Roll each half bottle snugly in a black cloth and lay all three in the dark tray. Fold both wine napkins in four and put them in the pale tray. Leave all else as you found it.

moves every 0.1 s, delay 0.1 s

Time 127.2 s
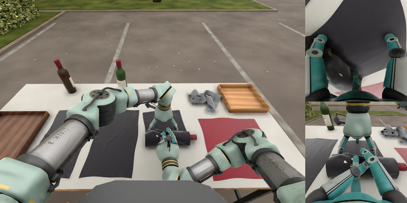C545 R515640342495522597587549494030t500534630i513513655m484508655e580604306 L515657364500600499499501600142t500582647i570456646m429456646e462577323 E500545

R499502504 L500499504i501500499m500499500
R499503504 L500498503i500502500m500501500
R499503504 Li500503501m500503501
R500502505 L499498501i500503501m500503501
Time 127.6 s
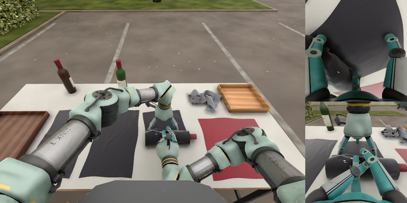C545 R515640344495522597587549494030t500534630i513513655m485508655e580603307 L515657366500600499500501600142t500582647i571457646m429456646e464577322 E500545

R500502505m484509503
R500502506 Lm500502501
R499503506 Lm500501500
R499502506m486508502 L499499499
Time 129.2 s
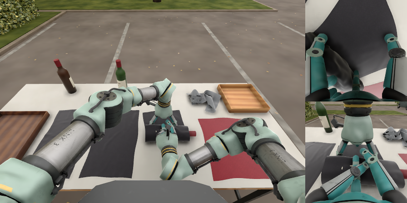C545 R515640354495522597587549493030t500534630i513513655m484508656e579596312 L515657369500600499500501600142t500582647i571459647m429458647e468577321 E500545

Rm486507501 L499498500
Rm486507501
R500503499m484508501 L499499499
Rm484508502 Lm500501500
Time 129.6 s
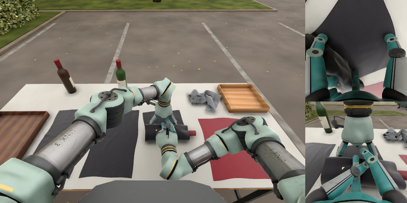C545 R515639354495522597587549494029t500534630i513513655m487507654e578596312 L515657370500600500500500600142t500582647i571459647m429458647e468577321 E500545

Rm482509503
R500505499m480510503
hold
Rm481511503
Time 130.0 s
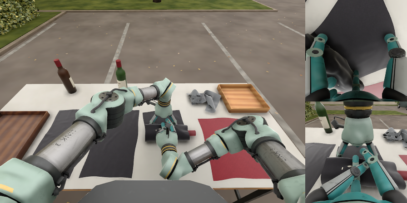C545 R515639355495522597587549494029t500534630i513513655m486506654e579595312 L515658370500600500500500600142t500582647i571459647m429459647e469577321 E500545

hold
Rm481512504
L499498499
Rm484510503 L498497502
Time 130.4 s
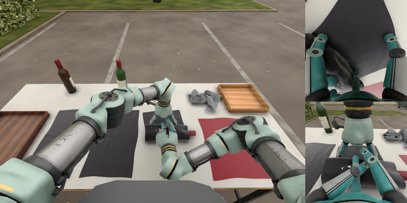C545 R515639355495523597587549493032t500534630i513513655m482509656e579595313 L515657370500600500500500600142t500582647i571459647m429459647e469577321 E500545

L496495505
Rm485510502 L493491508
L490486509501500500500
L486479508
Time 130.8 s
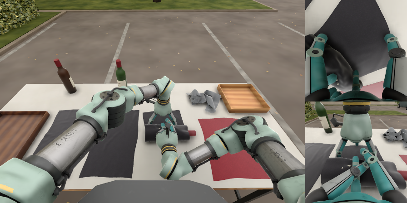C545 R515639355495522597587549494033t500534630i513513655m481509657e578595312 L513655373500600500500500600142t500582647i571459647m429459647e469576321 E500545

Rm487510501 L482473507
Rm488509501 L480470505
Rm489508501 L478470505
Rm490508501 L476476504
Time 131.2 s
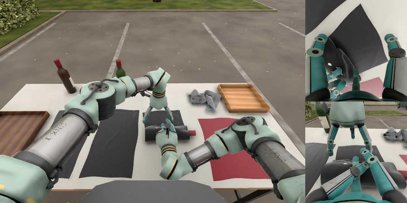C545 R515640355495522597587549494033t500534630i513513655m481510657e579596312 L507645376500600501500499600142t500582647i571459647m429459647e460569324 E500545

Rm490508501 L474483503500498500500
Rm490508501 L472488503500497500500
Rm491508500 L470491504500496500500
Rm491508500 L468492504500496500500
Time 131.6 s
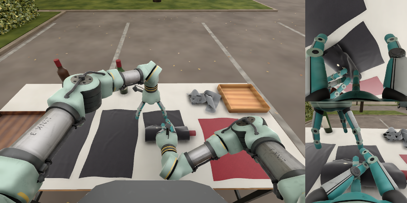C545 R515640354495522597587549493032t500534630i513513655m482510656e579596312 L497640377500600501496499600142t500582647i571459647m429459647e450565326 E500545

Rm489508500 L466493504499496500500
Rm491507500 L465494503499496500500
Rm489508500 L464495503500496500500
Rm491506499 L463497502500496500500
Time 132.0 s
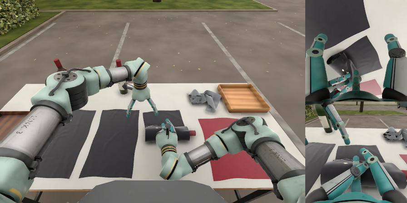C545 R515640354495522597587549493032t500534630i513513655m483510656e579596312 L485639379500600500491500600142t500582647i571459647m429459647e440563326 E500545

Rm488508500 L464497501500496500500
Rm485509500 L465498500500495500500
Rm485509500 L466499500500494500500
Rm482510502 L466503500500494500500
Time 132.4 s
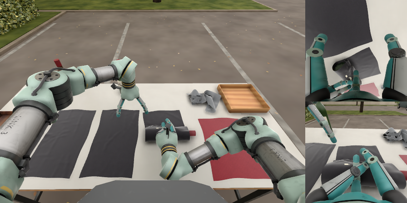C545 R515639355495522597587549494027t500534630i513513655m489507652e579595313 L472638380500600500485500599142t500582647i571459647m429459647e430563325 E500545

Rm482510503 L467505500500493500500e479508494
Rm478512505 L471507499500494500500
Rm480511505 L475506499500494500500
Rm477512505 L481506499500496500500
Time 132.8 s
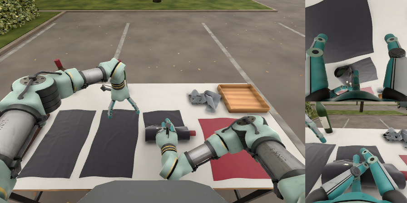C545 R515639355495522597587548494027t500534630i513513655m489507651e579595313 L461641380500600500477500597142t500582647i571459647m429459647e422565323 E500545

Rm480510505 L486504499500497500500
Rm478511505 L492502499
Rm480509505
Rm480509504
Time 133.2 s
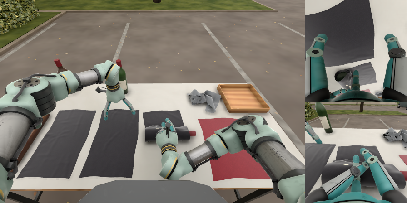C545 R515639355495523597587548493029t500534630i513513655m486508654e579595313 L457642380500600500475500597142t500582647i571459647m429459647e420566322 E500545

Rm481508504
Rm482508503
hold
hold
Rm483507503 L501499500
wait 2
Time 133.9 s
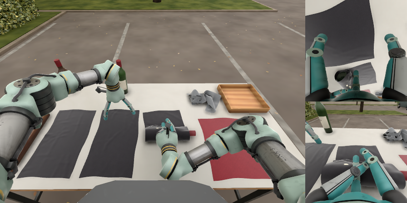C545 R515639355495523597587548493030t500534630i513513655m485508655e579595312 L457642381500600500475500597142t500582647i571459647m429459647e420566322 E500545

Rm482508502 L501499499
L501499499
Rm483508502
hold
L502499499
L505498499
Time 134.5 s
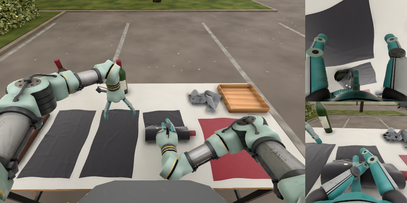C545 R515639355495522597587548493031t500534630i513513655m484508656e579595312 L457642381500600500475500597142t500582647i571459647m429459647e420566322 E500545

L510496498500501500500
Rm483507502 L515494497500503500500
L521493496500504500500
Rm484507502 L526493496500505500500
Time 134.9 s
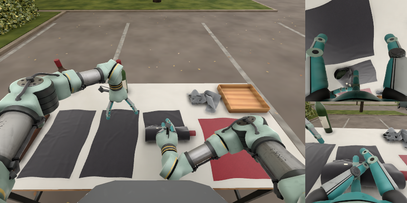C545 R515639355495522597587548493030t500534630i513513655m484508655e579595312 L462641380500600500478500597142t500582647i571459647m429459647e423565323 E500545

L529493496500505501500
L531494496500505501500
L531495495500505500500
L531496495500505500500
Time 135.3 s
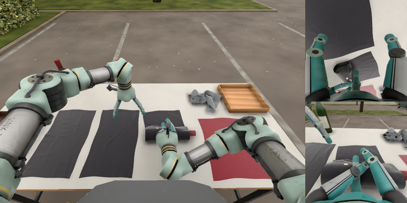C545 R515639355495522597587548493030t500534630i513513655m485508655e579595312 L473639379500600500484500599142t500582647i571459647m429459647e430564325 E500545

L531497495500505500500
L531498496500505500500
L531499496500504500500
L532500496500503500500
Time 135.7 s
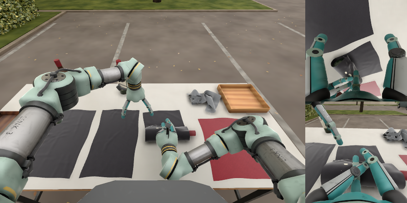C545 R515639355495522597587548493030t500534630i513513655m485508655e579595312 L484638377500600500490500599142t500582647i571459647m429459647e438564326 E500545

L533502496
L534503496500502500500
L534504496
L533505496500502500500
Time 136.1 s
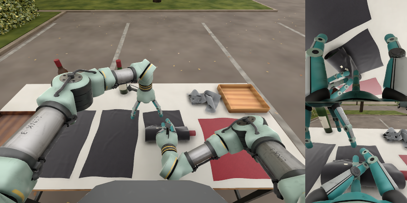C545 R515639355495522597587548493030t500534630i513513655m485508655e579595312 L497640376499600500492500600142t500582647i571459647m429459647e449565326 E500545

Rm484508503 L531506496
L528507496501502500500
Rm485508502 L525509496
R500504498 L522513496
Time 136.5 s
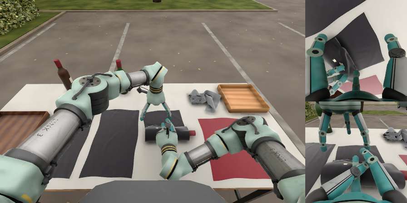C545 R515639355495522597587549493031t500534630i513513655m483508656e579595312 L507643375499600500494500600142t500582647i571459647m429459647e460567325 E500545

R500503497m487508502 L518518495500501499500
R500503496 L514524495
R500504495 L509526494
R500504494 L505524494
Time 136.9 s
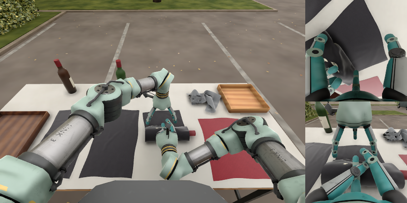C545 R515639354495522597587549493031t500534630i513513655m483508656e579596312 L513651374500600500495500600142t500582647i571459647m429459647e469573322 E500545

R500503493m486508502 L501519494
R500503493 L499514495
Rm486509502 L499510495
R499503496m485509502 L499504495
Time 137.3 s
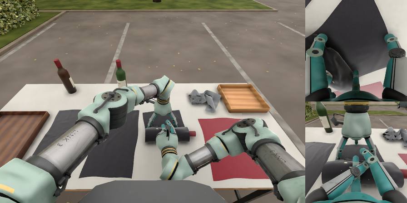C545 R515640352495522597587549494031t500534630i513513655m483509656e579597311 L514657373500600500495500600142t500582647i571459647m429459647e471577320 E500545

R499503497 L499501494
R499503496 L499499493
R500503496m486507501 L499498493
R500504496e497500501 L499498492
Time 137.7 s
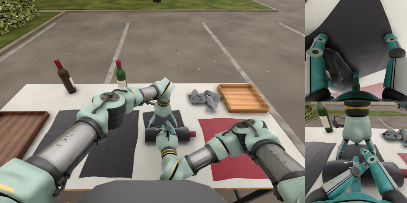C545 R515639351495522597587548494033t500534630i513513655m482511657e579598311 L514658371500600500495500600142t500582647i571459647m429459647e469577321 E500545

R500504495m488506501 L499498492
R499502495m490505501 L500499492500499500500
R499502494m488506501 L499499493
R500502494m489505501 L499498493
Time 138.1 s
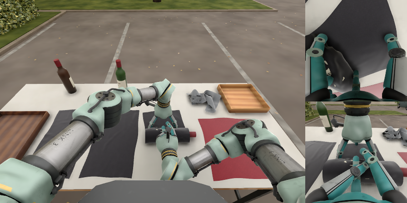C545 R515640350495522597587548493032t500534630i513513655m483510656e579598310 L514658368500600500495500600142t500582647i571459647m429459647e466577321 E500545

R500502493m488506501 L499498493
R499501492m489505501 L500498492
R499501491m487506502 L500499492
R499501491m489505501 L499499493500499500500
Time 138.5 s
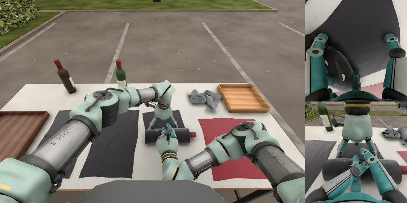C545 R515640348495522597587548493031t500534630i513513655m484508656e579600309 L515658366500600500495500600142t500582647i571460647m429459647e464577322 E500545

R500501491m487506501 L499499493
R500501491m488506501 L499499494
R499501491m487507501 L500498494500499500500
R499501492m489507501 L499498495
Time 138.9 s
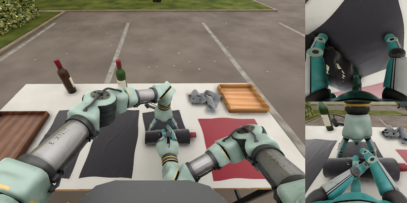C545 R515640345495522597587548494030t500534630i513513655m484507656e580602307 L515658365500600500494500600142t500582647i571460647m429459647e462577322 E500545

R499502494m487508501 Li499498499
Rm488507501 L499499497
Rm486508501
Rm484509500
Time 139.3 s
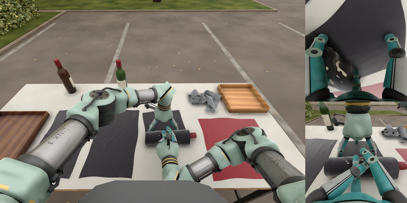C545 R515640344495522597587549494029t500534630i513513655m486507656e580603307 L514658364500600500493500600142t500582647i570460647m429459647e462577322 E500545

Rm483509500 Li501498499m500499499
Rm483510500
Rm480511501
Rm476513503 Li501498500
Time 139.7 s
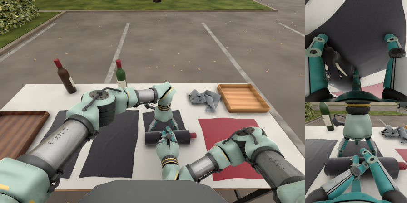C545 R515640344495522597587549494028t500534630i513513655m487507652e580603307 L514658364500600500493500600142t500582647i570459646m429460646e462577323 E500545

hold
Rm482509504
Rm482509504 L500500501
R500504501m482509505 L500499502
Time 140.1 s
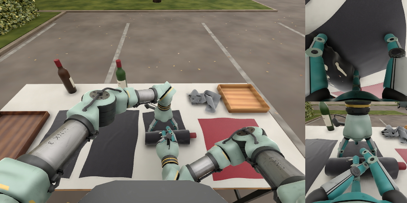C545 R515640344495522597587549493029t500534630i513513655m486507652e580603307 L514658364499600500493500600142t500582647i572458646m429459646e462577323 E500545

R500503502m482509505 L499499504m500499500
R500503502 L499498505
R500503503 L499499506
R499503503m484509503 L499499505i500501500m500501500
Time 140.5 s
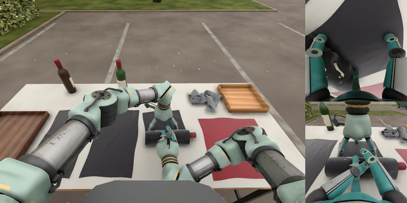C545 R515640344495522597587549493030t500534630i513513655m485507654e580603308 L515658366500600500493500600142t500582647i571457646m429458646e464577322 E500545

R499503504 L498499505
R499503504m485509503 L498498504
R499503505 L499498504i500501500
R499503506 L499499504
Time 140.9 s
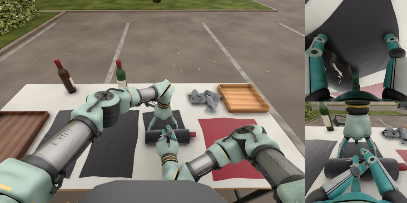C545 R515640346495522597587549494030t500534630i513513655m485508655e579601308 L514658368500600500493500600142t500582647i571459646m429459646e466577322 E500545

R499503507m483510503 L499499504
R499503507 L498499503
R499503507 L499499503
R499503508m484509503 L498499503
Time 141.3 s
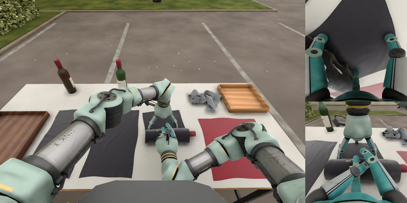C545 R514639349495522597587549494030t500534630i513513655m485508655e579600310 L514658370500600500493500600142t500582647i571459646m429459646e468577321 E500545

R499503509m486508503 L499499502
R500502509m485508502 L499498502
R499502509m485508502 L499498501
R499501509m485508502
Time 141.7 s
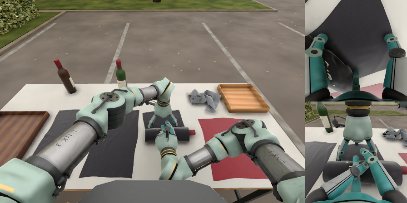C545 R514639352495522597587549494030t500534630i513513655m484508656e578597311 L514658371500600500493500600142t500582647i571459646m429459646e470577321 E500545

R499502508m486508502e495491507 L499499500
R499502507m486507502 L498498500
Rm487507502 L497495502
L493489505
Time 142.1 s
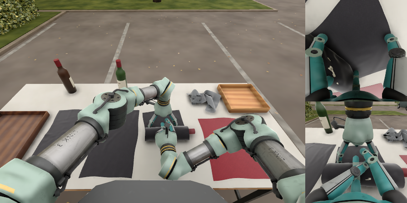C545 R514639355495522597587549493032t500534630i513513655m482510656e577595313 L514657372500600500493500600142t500582647i571459646m429459646e470577321 E500545

Rm489506501 L489481507
L484475507
Rm489506501 L480472506
Rm488507502 L478472505
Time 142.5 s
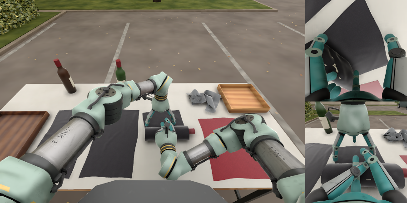C545 R514639355495522597587549494030t500534630i513513655m484508655e577595313 L509650375499600500493500600142t500582647i571459646m429459646e465572323 E500545

L476474504
L475478503
R500502499m489506502 L474484503500499500500
Rm489505502 L472488504
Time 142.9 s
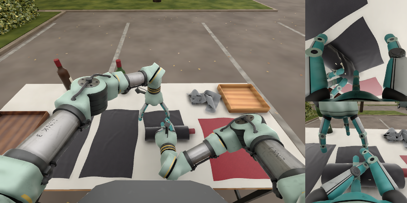C545 R514639355495522597587548493031t500534630i513513655m483509656e577595313 L501642377500600500493500600142t500582647i571459646m429459646e455566326 E500545

R500502500 L470491503500498500500
R500502501m488506501 L468492503500498500500
R499502502 L467493503500497500500
R499501503m490505501 L466494503
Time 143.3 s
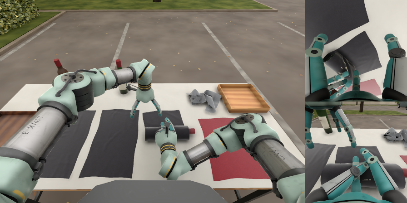C545 R514639356495523597587548493033t500534630i513513655m480510657e577594313 L490639379500600501490499600142t500582647i571459646m429459646e445564326 E500545

R499501504m493504501 L466495502499498500500
R499500504 L465496502500498500500
R499500503 L466497501500497500500
R499501503m493504501 L466498500500497500500
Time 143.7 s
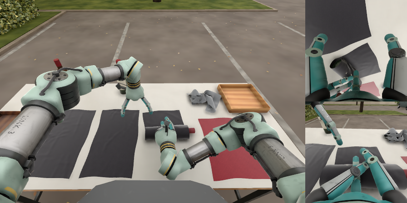C545 R514639357495522597587548493033t500534630i513513655m481510657e577593314 L477638380500600500487500599142t500582647i571459646m429459646e435563326 E500545

R500501503 L467500499500497500500
R500501504 L467502499500496500500
R500501504m493503500 L468505498500496500500
R500500504m494503500 L469507498500496500500e482510494
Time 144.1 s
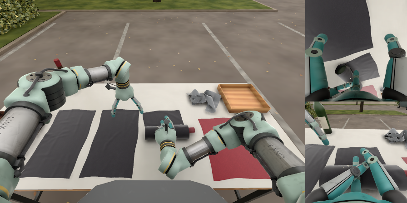C545 R514639359495523597587548493033t500534630i513513655m481510657e577592314 L465639380500600500483500599142t500582647i571459646m429459646e426563324 E500545

R500500503m494503500 L474507498500497500500
R500499503m493503500 L480505499
Rm492504500 L489502499500499500500
R500498500m492504499
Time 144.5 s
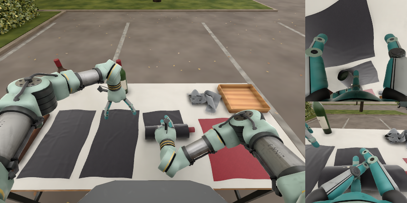C545 R514640360495523597587548493032t500534630i513513655m482509656e577592314 L457642380500600500480500598142t500582647i571459646m429459646e421566322 E500545

Rm491505499
Rm491505499
Rm488506500
Rm483509502
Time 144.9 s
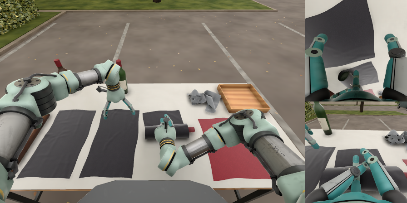C545 R514638361495522597587548494029t500534630i513513655m487507653e576591316 L457642381500600500480500598142t500582647i571459646m429459646e420566323 E500545

Rm488506502
R501505500m482509504
R501504503m488505503
R501503506m488505503
